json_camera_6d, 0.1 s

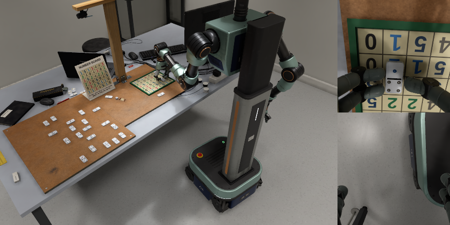R 663 87 1966, 3 77 64, -88 32 -35, 126, tips 0 -75 146, 12 74 147, -12 74 147. L -45 -237 1886, 3 77 64, -73 45 -51, 23, tips 0 22 129, 12 -19 131, -12 -19 131. Base. Camera 1793, -3 -77 -64
{"right": {"position": [0.663, 0.087, 1.966], "rotation": [0.477, 0.553, -0.683, -0.879, 0.323, -0.352], "gripper": 0.126, "thumb": [0.000, -0.075, 0.146], "index": [0.012, 0.074, 0.147], "middle": [-0.012, 0.074, 0.147]}, "left": {"position": [-0.045, -0.237, 1.886], "rotation": [0.684, 0.455, -0.571, -0.729, 0.454, -0.512], "gripper": 0.023, "thumb": [0.000, 0.022, 0.129], "index": [0.012, -0.019, 0.131], "middle": [-0.012, -0.019, 0.131]}, "base": [0.000, 0.000, 0.000]}

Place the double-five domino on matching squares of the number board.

{"right": {"position": [0.663, 0.087, 1.966], "rotation": [0.477, 0.554, -0.683, -0.878, 0.324, -0.351], "gripper": 0.126, "thumb": [0.000, -0.075, 0.146], "index": [0.012, 0.074, 0.147], "middle": [-0.012, 0.074, 0.147]}, "left": {"position": [-0.052, -0.243, 1.879], "rotation": [0.703, 0.442, -0.557, -0.711, 0.465, -0.528], "gripper": 0.028, "thumb": [0.000, 0.023, 0.129], "index": [0.012, -0.022, 0.131], "middle": [-0.012, -0.022, 0.131]}, "base": [0.000, 0.000, 0.000]}
